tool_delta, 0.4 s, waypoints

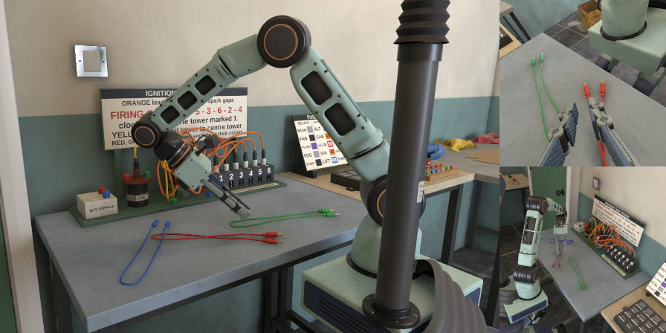R -16 315 882, 73 68 9, 9 4 -100, 21. Base. Camera 387, 0 23 97, 100 -2 0

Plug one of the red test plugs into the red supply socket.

R514509559495497498500
